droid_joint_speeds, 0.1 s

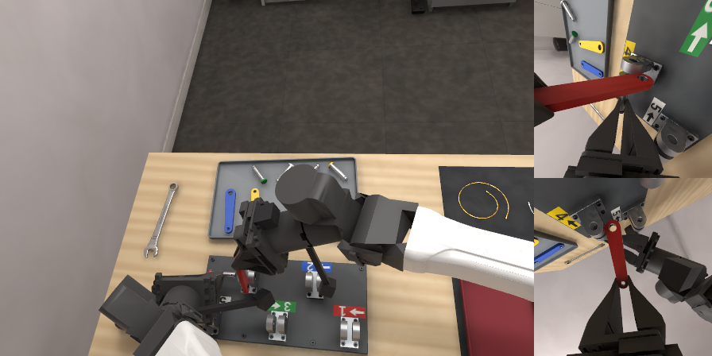R joints 66 60 37 17 67 7, 272 361 131, -2 93 -37, -96 9 26, 16. L joints -55 -25 152 23 61 40, 272 417 47, 65 9 -75, -76 8 -65, 9. Camera 82 224 720, 49 14 -86, 0 -99 -16

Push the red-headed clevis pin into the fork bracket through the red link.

[-0.02, 0.00, -0.01, 0.01, -0.05, 0.00, 0.83, 0.00, 0.00, 0.00, 0.00, 0.00, 0.00, 0.95]
